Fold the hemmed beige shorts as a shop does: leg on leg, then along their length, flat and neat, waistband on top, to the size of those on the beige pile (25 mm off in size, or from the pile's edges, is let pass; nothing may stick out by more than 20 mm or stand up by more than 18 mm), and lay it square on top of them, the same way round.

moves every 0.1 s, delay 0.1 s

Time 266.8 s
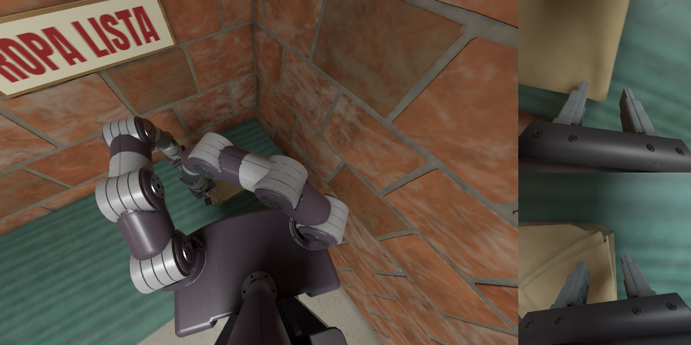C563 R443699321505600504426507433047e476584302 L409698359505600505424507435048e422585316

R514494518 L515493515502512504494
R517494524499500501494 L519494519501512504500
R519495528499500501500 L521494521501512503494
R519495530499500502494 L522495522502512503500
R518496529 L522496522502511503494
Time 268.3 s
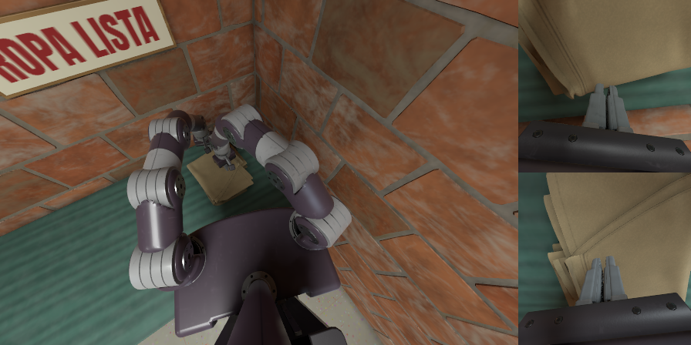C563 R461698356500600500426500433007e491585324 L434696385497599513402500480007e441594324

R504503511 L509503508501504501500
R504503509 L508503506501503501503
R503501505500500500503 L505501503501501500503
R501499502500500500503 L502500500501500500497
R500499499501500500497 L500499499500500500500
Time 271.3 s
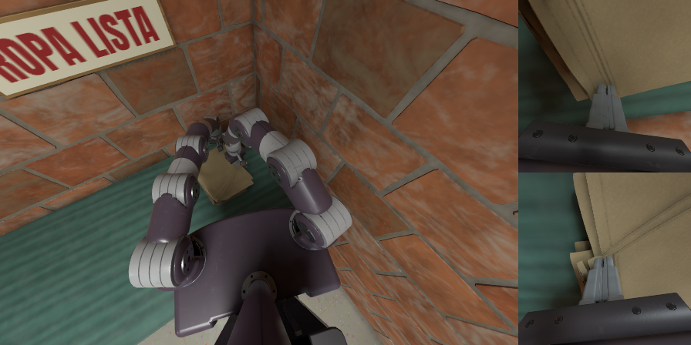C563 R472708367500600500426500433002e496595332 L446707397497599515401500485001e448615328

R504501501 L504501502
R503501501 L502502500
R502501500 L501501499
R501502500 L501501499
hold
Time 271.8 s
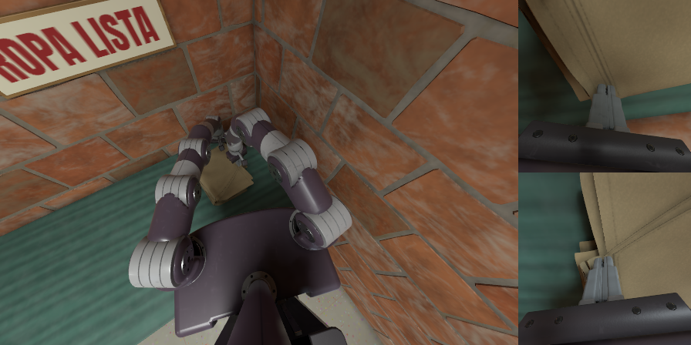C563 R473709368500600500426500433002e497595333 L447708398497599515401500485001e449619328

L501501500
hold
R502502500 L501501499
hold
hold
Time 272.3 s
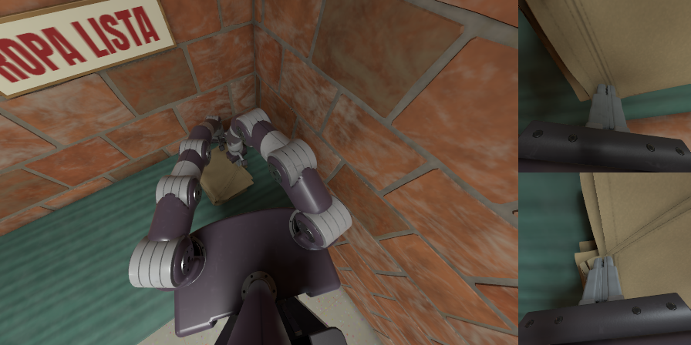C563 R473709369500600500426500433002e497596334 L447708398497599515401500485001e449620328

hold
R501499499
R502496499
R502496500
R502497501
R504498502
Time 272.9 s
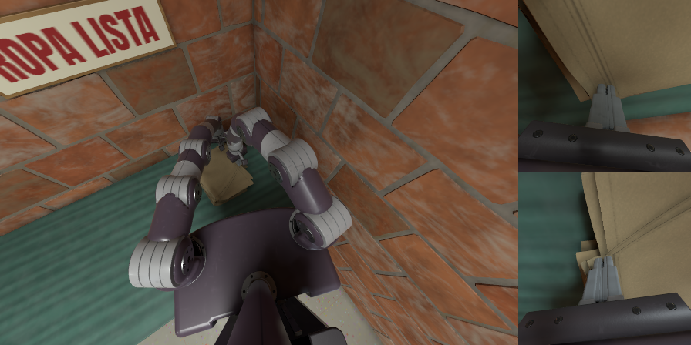C563 R473708368500600500426500433002e497594333 L447708398497599515401500485001e449619328

R505499503
R506500503
R507500503
R506501503
R505502503
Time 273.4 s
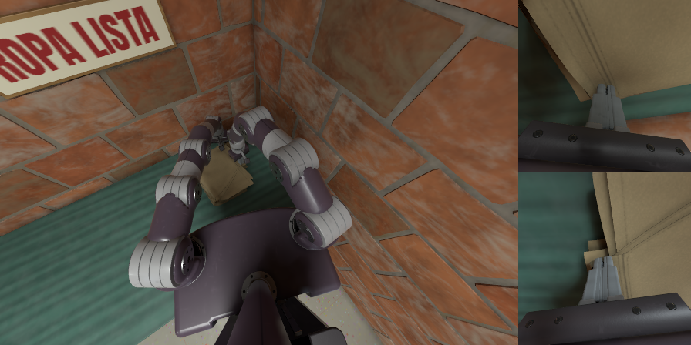C563 R476708370500600500426500433002e499594334 L447708398497599515401499485001e449619328

R504502503
R503503502
R502504501
R502504500
L501498499
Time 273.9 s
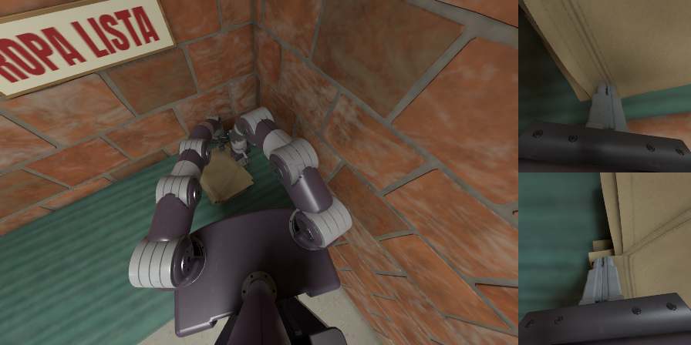C563 R477710372500600500426500433002e500596336 L447708398497599515401500485001e449619328

L501495499501500500500
L501495499
L502496500501500500500
L503497502
L503498503502500500500
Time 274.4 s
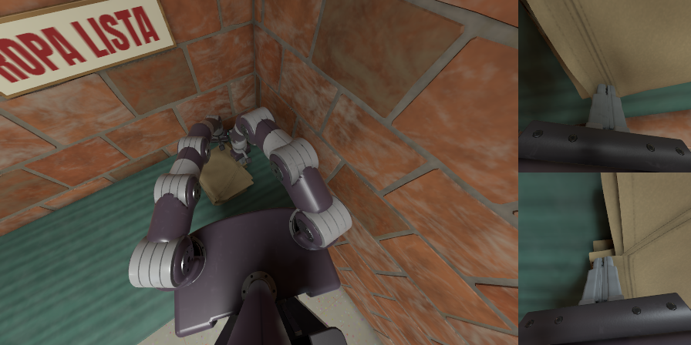C563 R477710372500600500426500433002e500596336 L447706399497599517401500486001e449617328

L503500505
L503500505502500500500
L503501504
L503501504
L502502502501500500500
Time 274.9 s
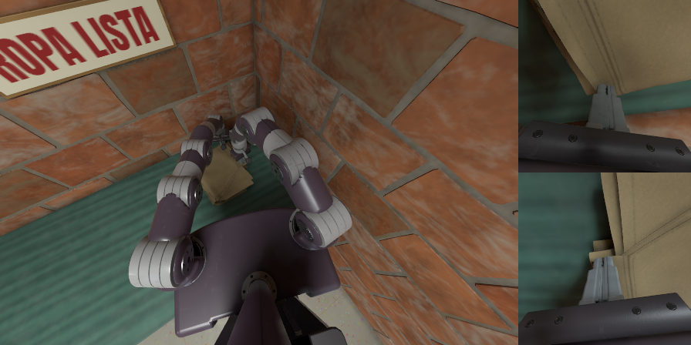C563 R477710372500600500426500433002e500596336 L449707401497598519401500486001e450620328

L501502502502500500500
L501502501
L501503500
L501502499
hold
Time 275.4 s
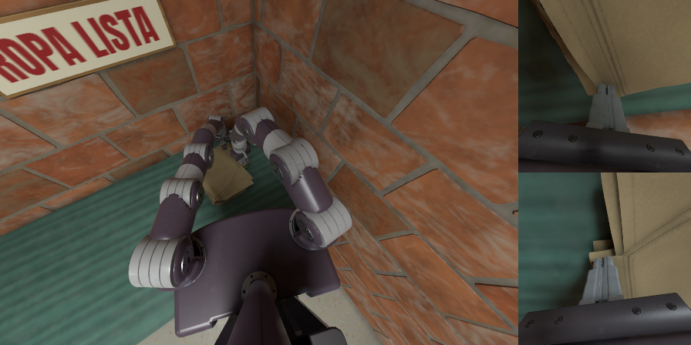C563 R477710372500600500426500433002e500596336 L449709403497598520401500486001e450624327

hold
hold
L501500499
R502502500 L502500500501500500500
R503502500 L502500500
R503502500 L503500500501500501500
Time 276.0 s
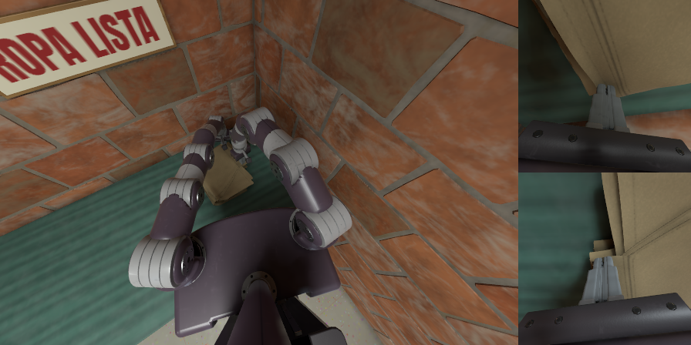C563 R478710372500600500426500433002e500596336 L450709403497598521401500486001e450625327

R503502500 L503499501502500501500
R504501500 L504499501502500500500
R504501501 L504499501
R503501501 L503499500502500500500
R503501500 L503498501
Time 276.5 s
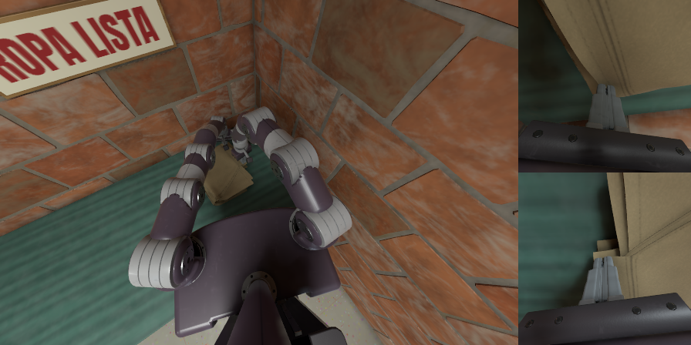C563 R479710373500600500426500433002e501596336 L451709404496597523401500486001e451625327

R503501500
R503501500 L502499500501500500500
R503500500 L502499500
R502500500 L501499499501500500500
hold
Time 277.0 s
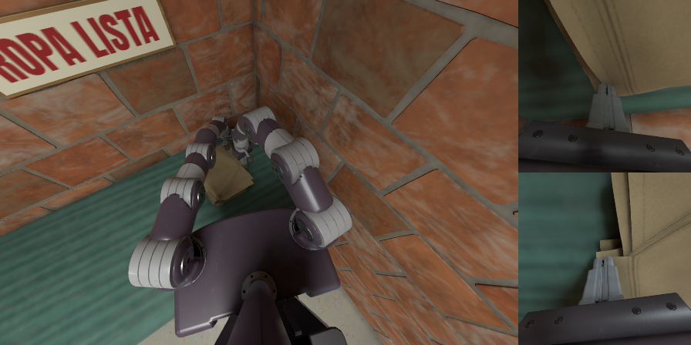C563 R480710373500600500426500433002e501596336 L452709405496597525401500485001e452624327

hold
hold
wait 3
L500499497
hold
hold
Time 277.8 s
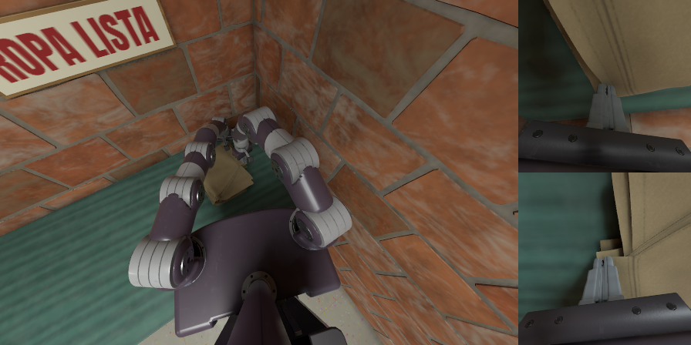C563 R480710373500600500426500433002e501596336 L452709404496597526401500485001e452622327

hold
R501497499 L500495499
R501493499 L500492499
R500491499 L500489498
R500489498 L500488497
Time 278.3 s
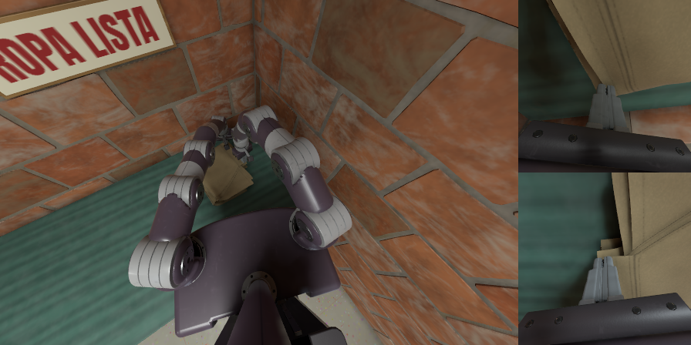C563 R480708373500600500426500433002e502595336 L452707404496597526401500485001e452620327

R499487498 L500487497
R498488497 L499487496499500500500
R493488494 L495487491498500500500
R487489491 L490487486497500500500
R483491489 L487490482497500500500
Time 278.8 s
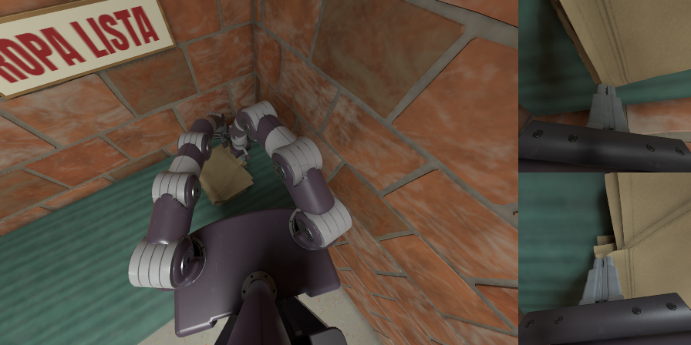C563 R477702371500600500426500433002e501590334 L450701402496597524401500485001e451611327

R481494487 L486493481496500499500
R482497488 L487497482496500499500
R484499489 L489500484497500500500
R486501491 L490502487497500500500
R488502492 L491503488497500500500
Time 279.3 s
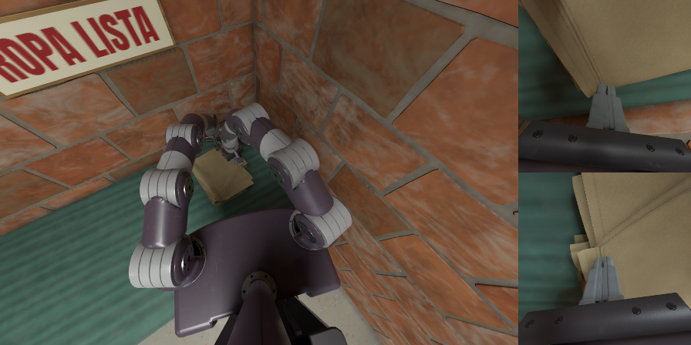C563 R468701366501600500426501433002e496589330 L444699393497598519401500486001e447601326

R490503493 L493502490498500500500
R492503494 L495503491498500500500
R495502496 L497502494
hold
hold
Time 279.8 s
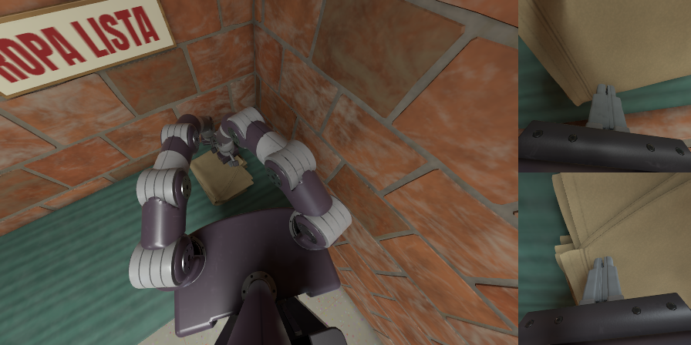C563 R464702363500600501426500433002e493590329 L441700390498599516401500486001e445600326

hold
R501503500 L501503499
R501507500 L501507499
R501508499 L501509499
R501507499 L501508499
R501506499 L501507499
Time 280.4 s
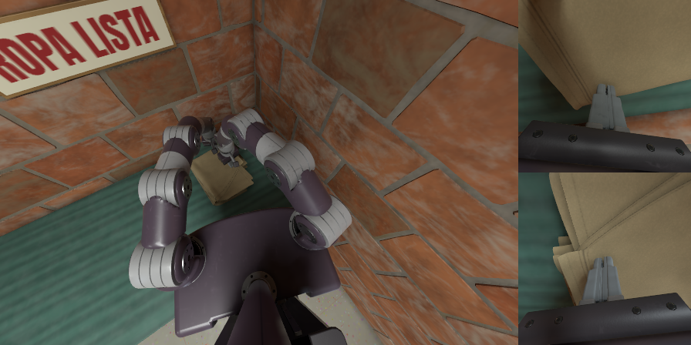C563 R464705363500600501426500433002e492593329 L441703390498599515401500486001e445603326

R501505500 L501505499
R501505500 L501505499
R501504499 L501505499
R500504499 L501504500
R500503499 L500503500
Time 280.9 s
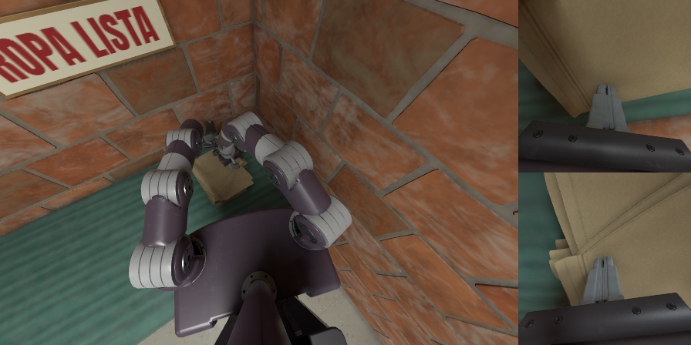C563 R464708363500600501426501433002e492595329 L441707390498599515401500486001e445606326

R502501500 L501501500
R503500501 L502500500
R503501501 L503500501
R504501502 L504500502
R505500502 L504499503
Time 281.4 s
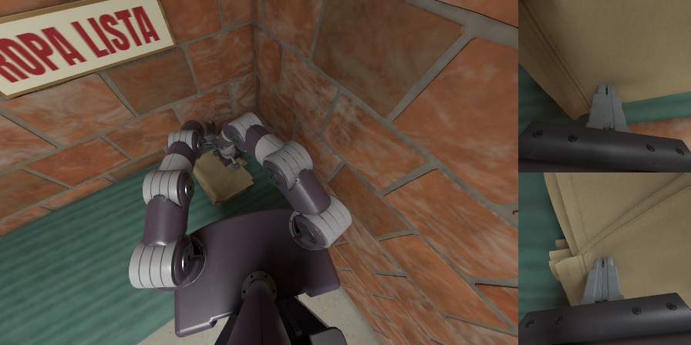C563 R465709364500600501426501433002e492596330 L441708390498599515401500486001e445608327

R505500502 L505499503
R505501502 L505500502
R505501502 L504499502
R504500502 L503499502
R504501501 L503499502
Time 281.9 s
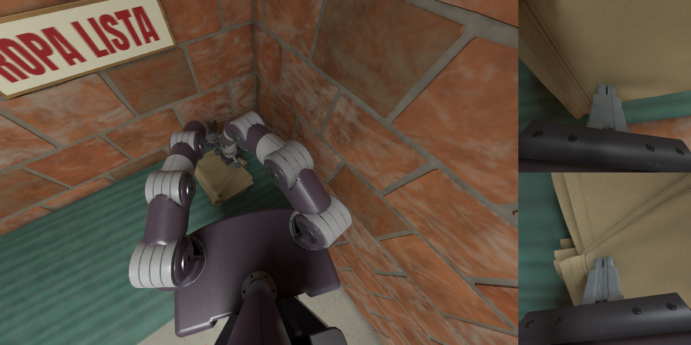C563 R466709365500600501426500433002e493596331 L443708392498599515401500486001e446610327

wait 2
L501500499
hold
R502500500
L502500500
R503501501 L502500501
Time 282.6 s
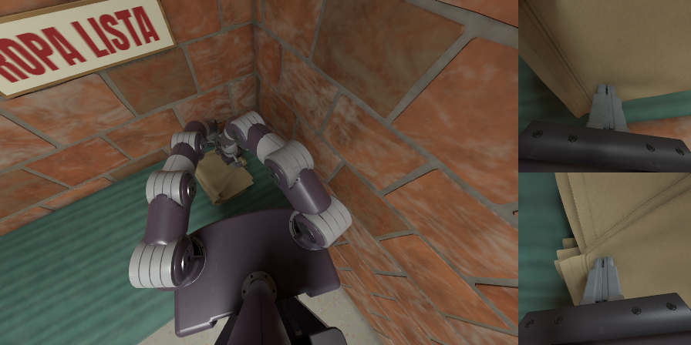C563 R467709366500600501426500433002e494596331 L444708392498599515401500486001e447610327

R504501501 L503500501
R504501501 L504499502
R505501502 L504499502
R505501502 L504499503
R505501502 L504500502
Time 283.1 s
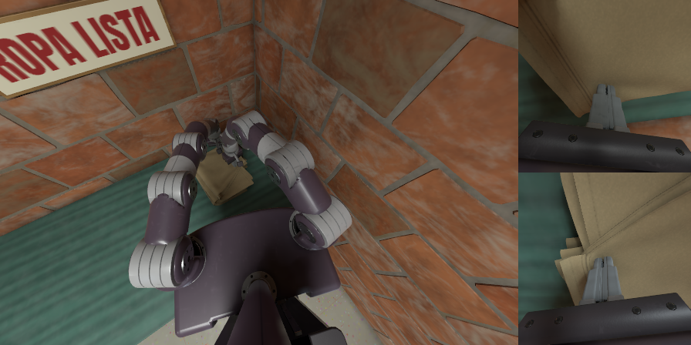C563 R468709367500600501426500433002e495596332 L445708393498599515401500486001e447611327

R505501502 L505500502
R505501502 L505500503
R505501502 L505500503
R504501501 L504500502
R504501501 L504500502
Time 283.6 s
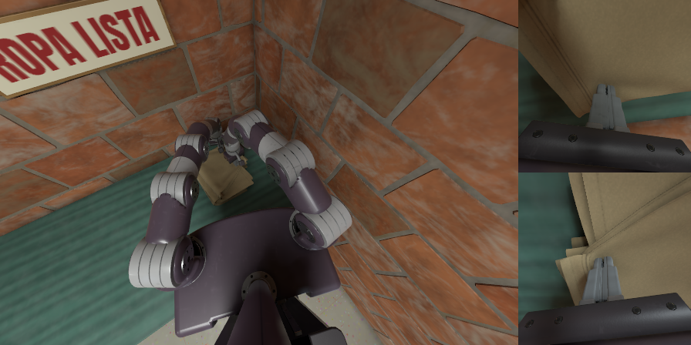C563 R470709368500600501426500433002e496596333 L447708395498599514401500486001e448614328

R504501501 L504500502
R503501501 L503500502
hold
hold
hold
L501495500
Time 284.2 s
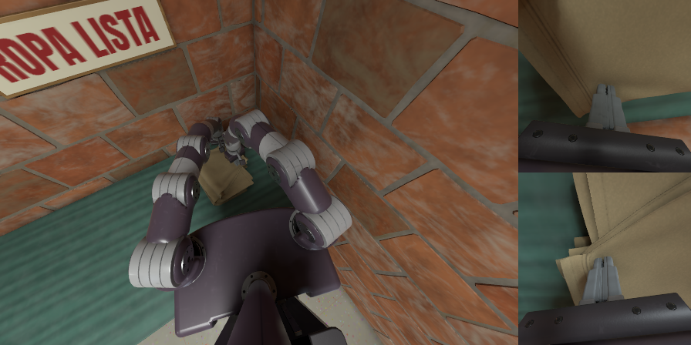C563 R470709369499600500426500433002e496597333 L448708396498599515401500486001e449615328

L501491499
L500487499
R502501499 L500484498
L498484497500499500500
L496484496499497500500
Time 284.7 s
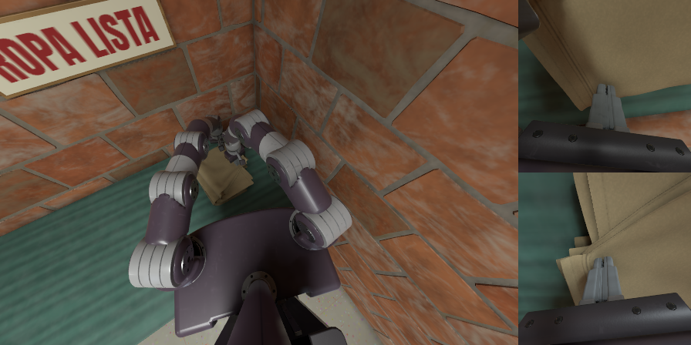C563 R470709369500600500426500433002e496597333 L448704395498599515401500486001e449609327

L490485490498493500500
L484485483497490500500
L478485476496488499500
L472487471496487499500
L471491470496487499500
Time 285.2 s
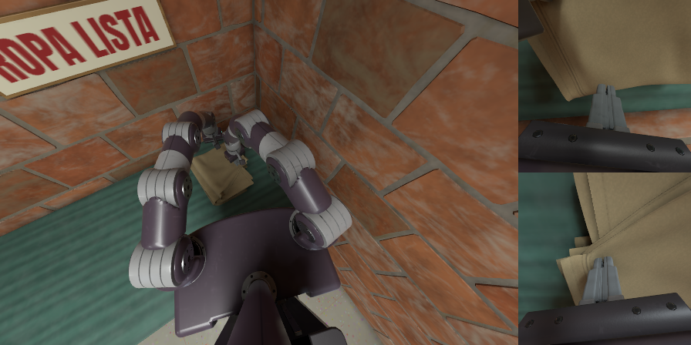C563 R470709369500600500426500433002e496597333 L441696388497599511404500472001e445597326

L471495471496487499500
L473498472496488499500
L475501474496488499500
L477502476497488499500
L478503477497488498500
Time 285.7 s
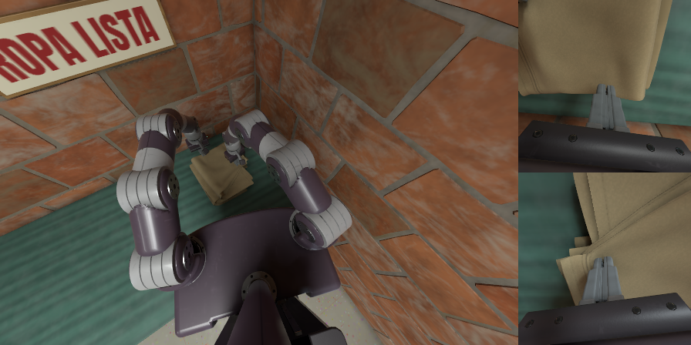C563 R471709369500600500426500433002e496597333 L426694374497600505413500451001e436588322

L480504480498490499500
L483505482498491499500
L486504485498493499500
L489504487498494499500
L493503492
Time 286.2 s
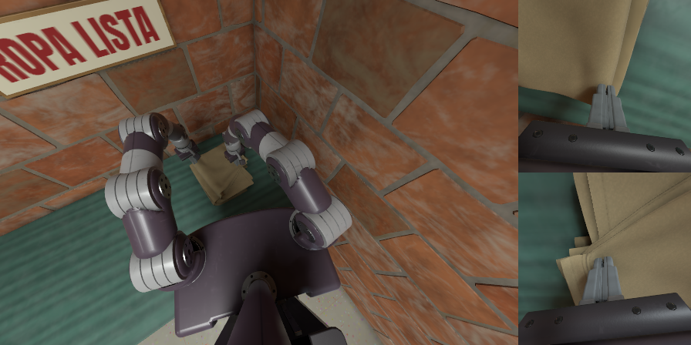C563 R471709369500600500426500433002e496597333 L416696364500600501423500436001e429586319

hold
L501499499
hold
L501499500
L501502503
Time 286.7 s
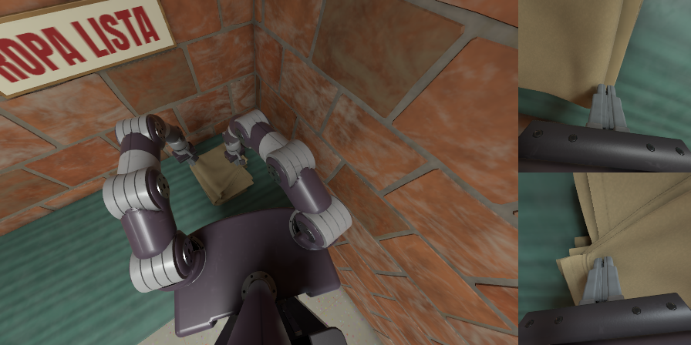C563 R471709369500600500426500433002e496597333 L414697362500600500425500433001e427586318

L502506505
L502508506
L501508505
L501507503
L501507502
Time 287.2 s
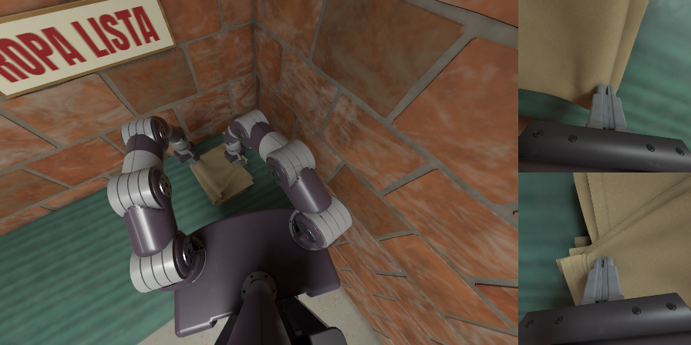C563 R471709369500600500426500433002e496597333 L414701364500600499425500433001e427591320

L500508500
L500508500
L500508499
L500508499
L500506499
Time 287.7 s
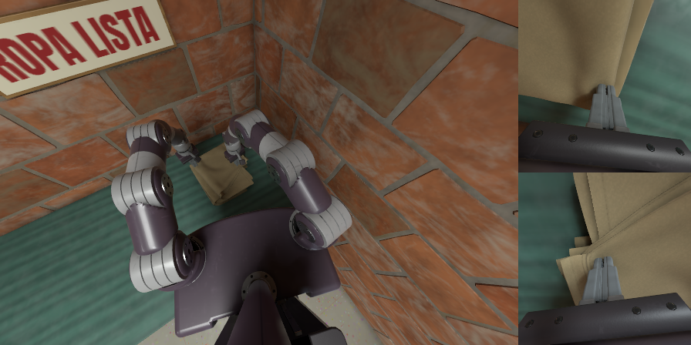C563 R471709369500600500426500433002e496597333 L414705365500600499425500433001e427595321

L500505499
L499505499
L499505499
L500503499
hold
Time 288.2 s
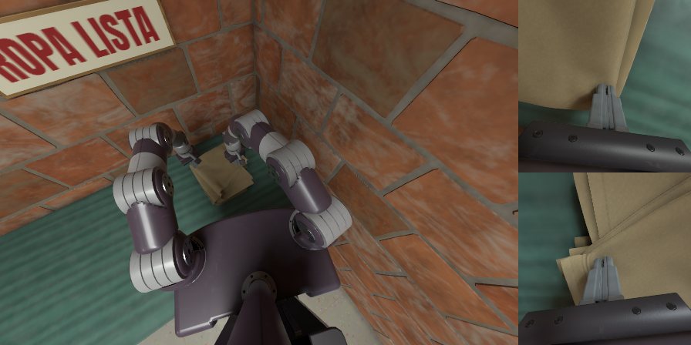C563 R471709369500600500426500433002e496597333 L413708365500600500425500433001e426598321

hold
R501495499 L500498499
R500490500 L500494498
R497490500 L501491498
R495492501 L501489498
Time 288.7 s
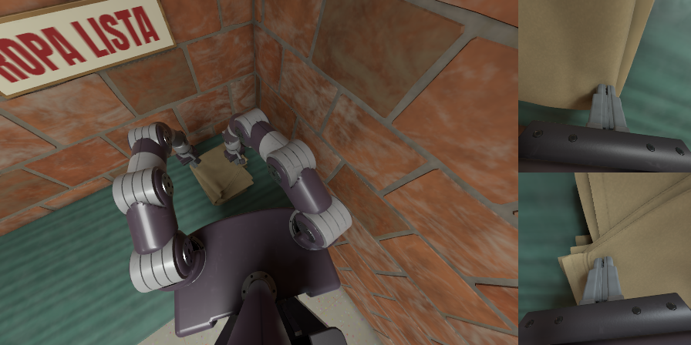C563 R470707369500600500426500433002e496595333 L413707364500600500425500433001e426597321

R492495503 L502487498
R488498505 L502486497
R484499508 L502488497
R483498509 L503489496
R484498509 L506489494
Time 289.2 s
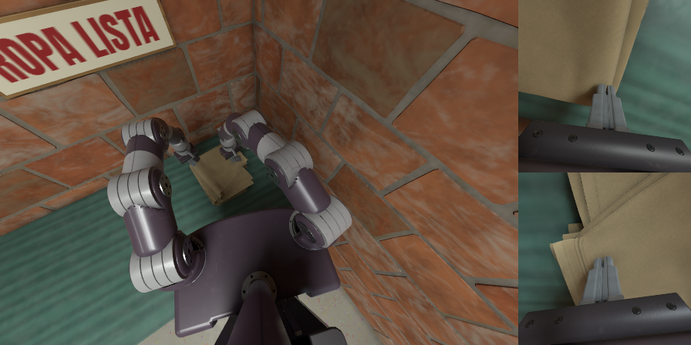C563 R465706372500600500426500433002e494597333 L414701363500600500425500433001e427591319

R486499508 L509490490
R490502506 L513491486
R493505505 L517490482
R496506503 L520491478
R498506502 L522493476
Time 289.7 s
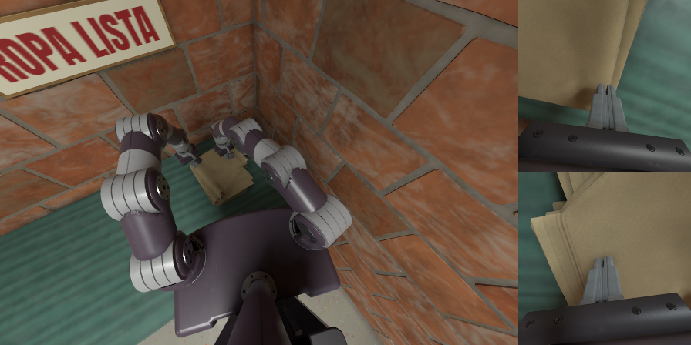C563 R458707376501600500426500433002e492605333 L419696357500600500425500433001e430583317

R500506500 L522495477500500500500
R501505499 L521496477
R501502500 L520498478
R502501501 L519499480
R503501502 L518500481
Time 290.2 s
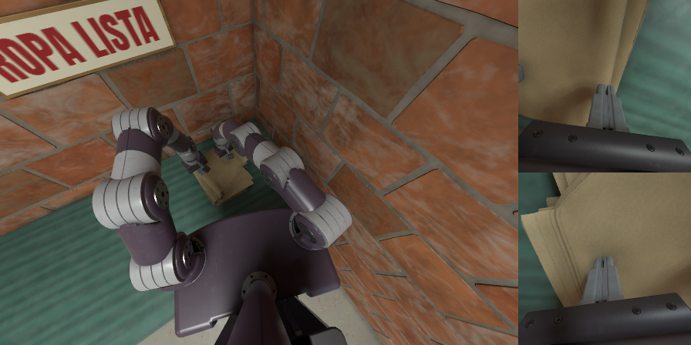C563 R457709377500600500426500433002e491609333 L430694346500600501426500433001e436575313

R504500502 L517500481
R505500502 L517500482
R506501503 L516500483
R506501503 L515500484
R506501502 L514500486
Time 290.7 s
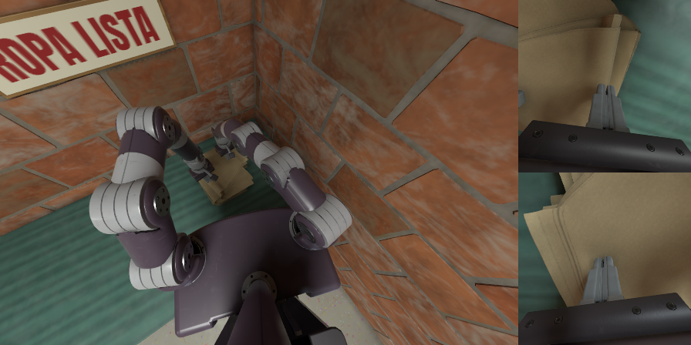C563 R458709378500600500426500433002e492609334 L439694336500600500426500433001e442572310

R506501502 L513501487
R506501502 L512501487
R505501501 L511500489
R504501501 L509500491
L505500495
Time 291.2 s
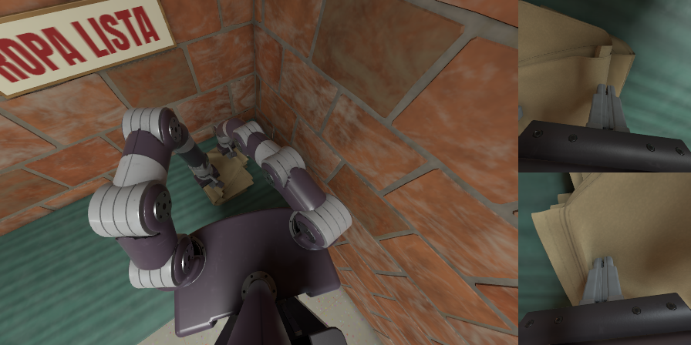C563 R460709380500600500426500433002e493609335 L445695329500600500426500433001e447570309

hold
hold
hold
hold
L502499500
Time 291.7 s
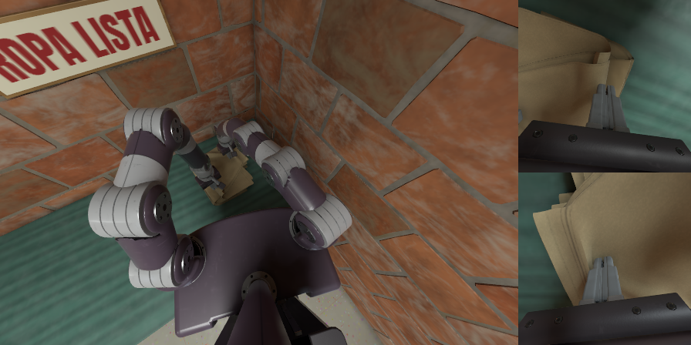C563 R460709380500600500426500433002e493610335 L446695328500600500426500433001e447570309

L502499501
hold
hold
hold
L508502498
L515505497
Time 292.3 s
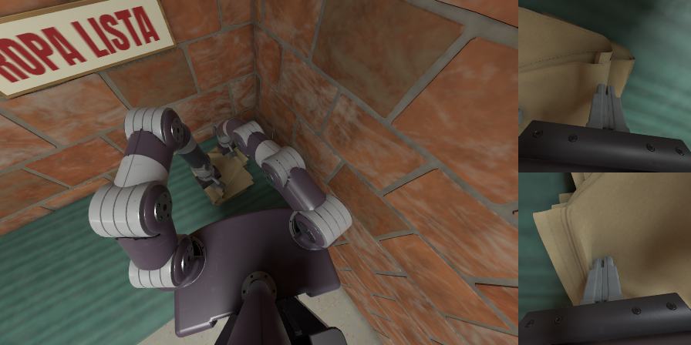C563 R460709380500600500426500433002e493610335 L447695329500600500426500433001e447570309

L516507496
L512507496
L507507496
L503508496
L502508496
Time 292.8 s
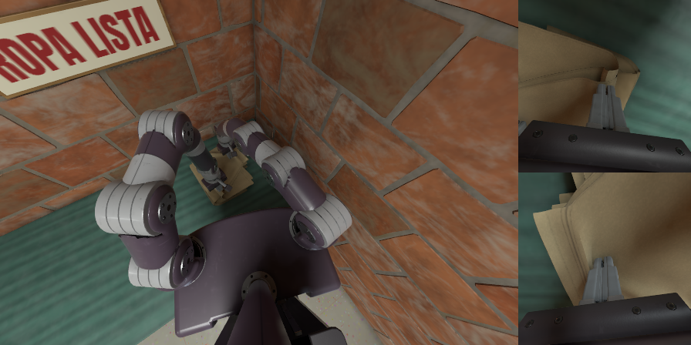C563 R460709380500600500426500433002e493610335 L452699327499600500426500433001e452573310

L501508496
L499507496
L497507496
L496507496
L495507495
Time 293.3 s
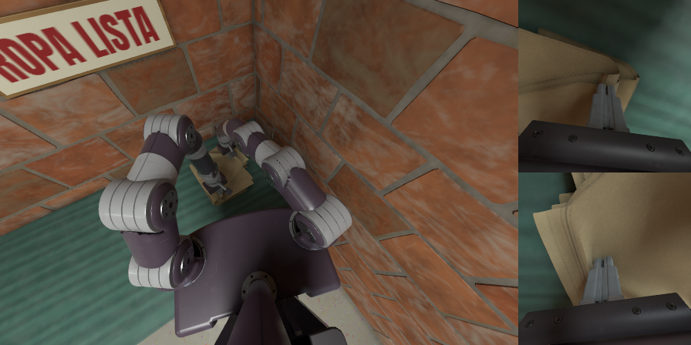C563 R460709380500600500426500433002e493610335 L452703325500600500426500433001e452577311

L496506495
L497505497
L498505498
L499506498
L500505499
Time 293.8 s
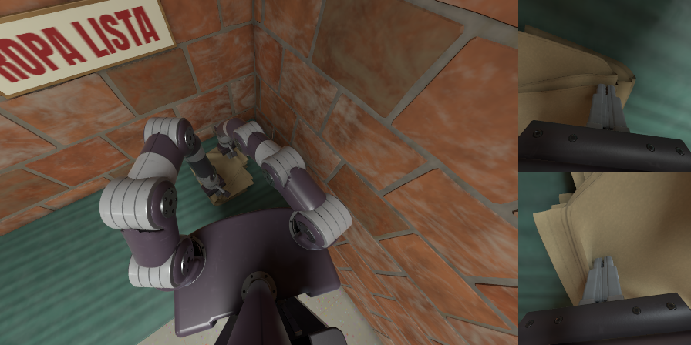C563 R460709380500600500426500433002e493610335 L450707324500600500426500433001e450580312

L501504499
L501503499
hold
hold
hold
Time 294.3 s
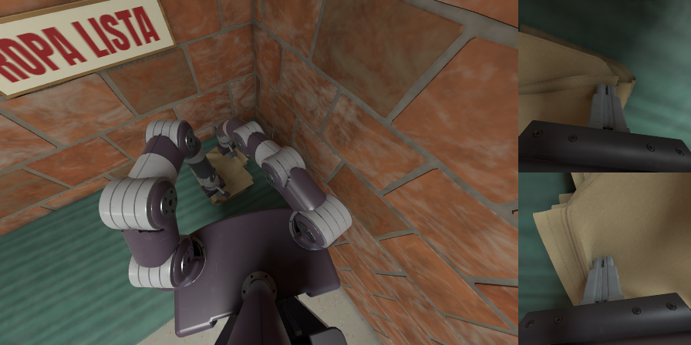C563 R460709380500600500426500433002e493610336 L450708324499600500426500433002e450582312

hold
R503496499
R503490499
R503486500
R502484500
R505485500
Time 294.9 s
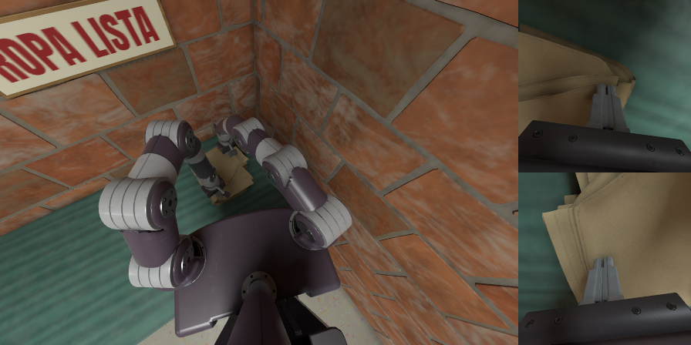C563 R461705380500600500426500433002e494606335 L449708324499600500426499433002e450582312

R508487502
R513489507
R518490509
R520494510e506494504 Le499503497
R518497509
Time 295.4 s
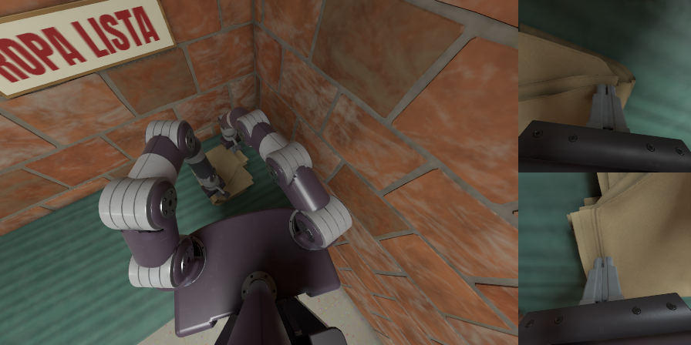C563 R467699384500600500426500433002e497599337 L449708324499600500426499433002e450582312

R515500507
R513500507
R511502506
R509502504
R505501502
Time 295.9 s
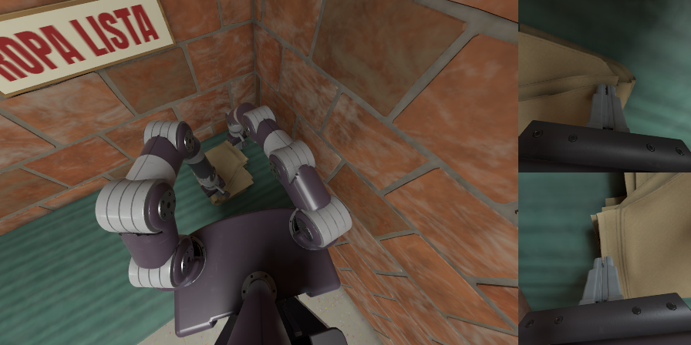C563 R474699388500600500426500433002e501598340 L449707324499600500426499433002e450581310

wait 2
R500499499
hold
R498503501
R495507503
R495509504
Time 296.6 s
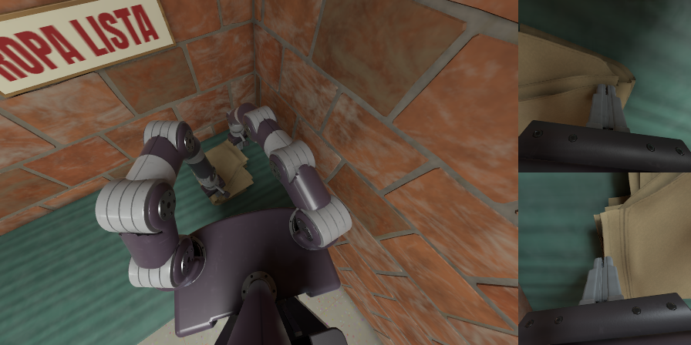C563 R474700388500600500426500433002e501599340 L449707324499600500426499433002e450581310

R496509503
R498508502
R499507501
R501507501
R501507501
